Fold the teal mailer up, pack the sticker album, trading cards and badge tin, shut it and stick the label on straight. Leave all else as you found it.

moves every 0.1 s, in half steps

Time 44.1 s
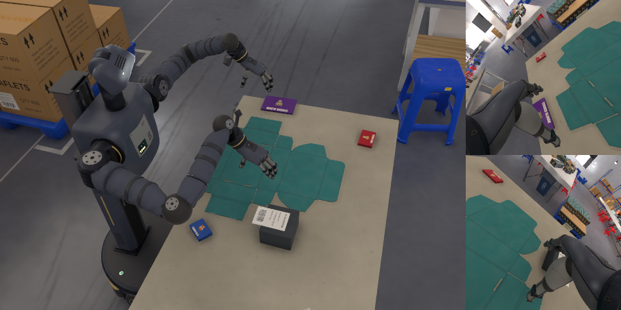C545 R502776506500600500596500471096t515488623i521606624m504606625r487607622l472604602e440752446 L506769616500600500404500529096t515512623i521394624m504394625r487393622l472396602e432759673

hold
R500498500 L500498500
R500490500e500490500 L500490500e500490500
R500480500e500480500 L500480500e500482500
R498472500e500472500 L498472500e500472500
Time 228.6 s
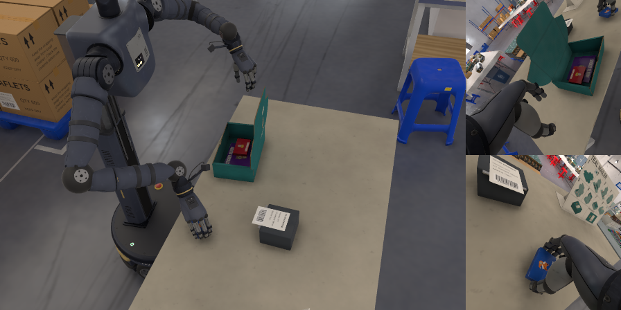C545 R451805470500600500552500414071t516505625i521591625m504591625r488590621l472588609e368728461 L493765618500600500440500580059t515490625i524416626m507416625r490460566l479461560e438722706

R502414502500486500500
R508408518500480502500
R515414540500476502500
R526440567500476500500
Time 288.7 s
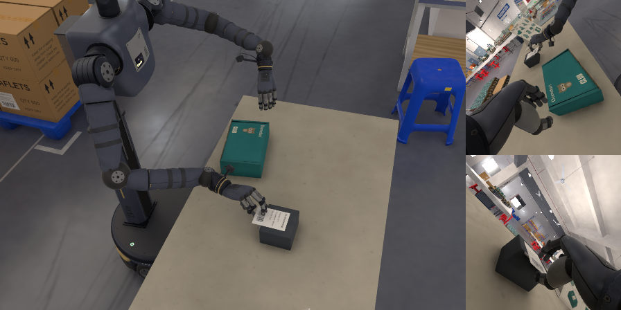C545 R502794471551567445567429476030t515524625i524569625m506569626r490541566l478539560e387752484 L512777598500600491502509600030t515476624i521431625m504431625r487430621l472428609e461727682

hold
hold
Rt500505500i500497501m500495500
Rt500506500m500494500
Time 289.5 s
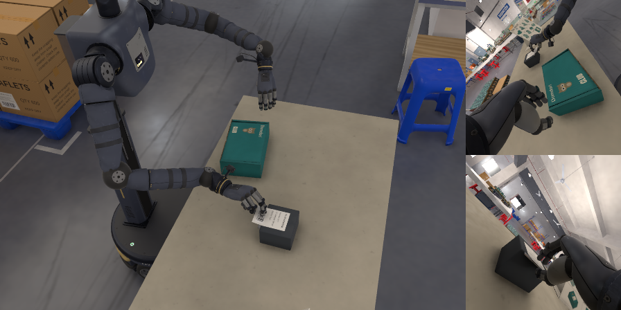C545 R502794471551567445567429476014t515532625i524562626m506560626r490541566l478539560e387752484 L512777598500600492502508600030t515476624i521431625m504431625r487430621l472428609e461727682

Rt500505500i500493500m500494500
Rt500505500i500494500m500494500
Rt500505500i500493500m500494500
Rt500505499i500497499
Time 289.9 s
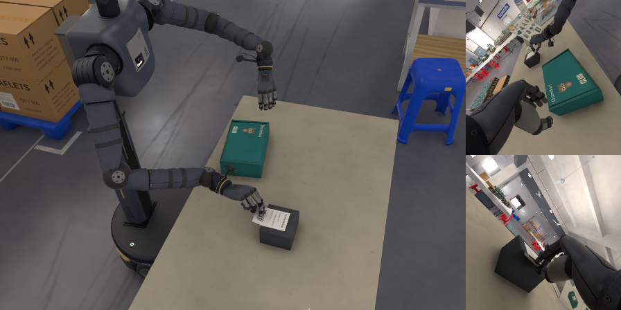C545 R502794471551567445567429476002t515537625i524555627m506553626r490541566l478539560e387752484 L512777598500600491502509600030t515476624i521431625m504431625r487430621l472428609e461727682

Rt500503499i499496499m500498499
Rt501508497i498494497m500496497r500500498l501500499
Rt501512496i498491497m500493496r500500497l501500497
Rt502513495i498491496m499492496
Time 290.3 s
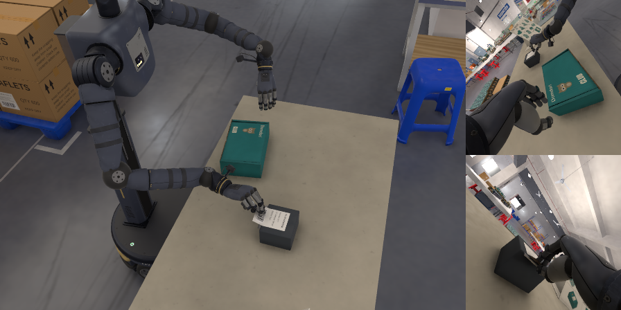C545 R502793471551566445566429476000t515539624i524554626m507553626r490540564l479539558e387752484 L512777598500600491502509600030t515476624i521431625m504431625r487430621l472428609e461727682

Rr500500497l501500497
R500502502500500500500m499492496r500500497l501500498
Rl501500498
Rr500500497l500500498
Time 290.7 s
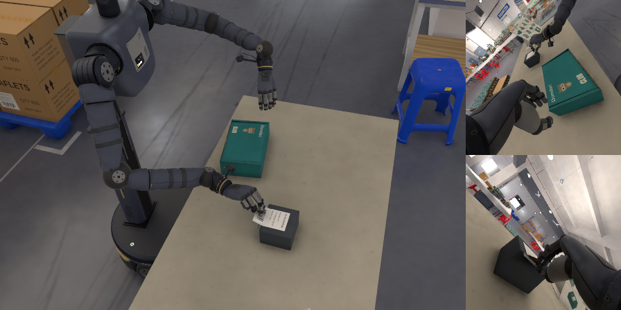C545 R502793471551566445566429476000t515540623i524554625m506552626r490540561l479539555e387752484 L512777598500600492502508600030t515476624i521431625m504431625r487430621l472428609e461727682

Rl500500498
Rt501511496r500501497l500500498
Rr500501497l500501498
R498504502
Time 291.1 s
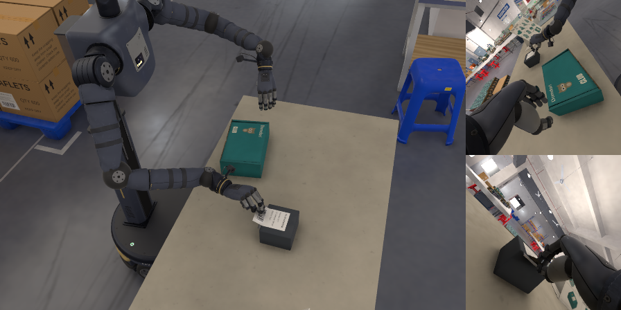C545 R502793471551566445566429476000t515540624i524554625m507552626r490541558l479540552e387752484 L512777598500600491502509600030t515476624i521431625m504431625r487430621l472428609e461727682

hold
Rr500501499l500501499
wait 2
R498488502r499501499l500501499
R495474503
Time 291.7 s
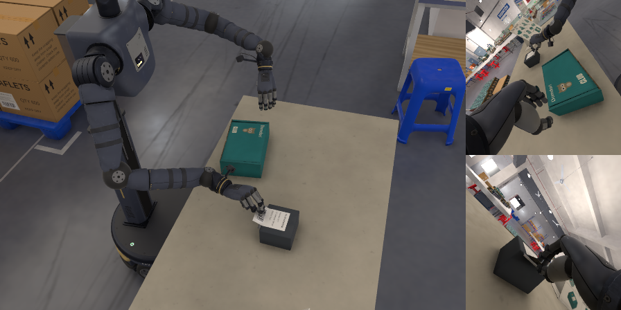C545 R502793471551566445566429476000t515541623i524553625m507552625r490542556l478542551e387752483 L512777598500600492502508600030t515476624i521431625m504431625r487430621l472428609e461727682

R491464504e490488481
R489458504t501508497i499495498m499494496
R487452505t500506498i499496499m499495497r500501500
R484448507
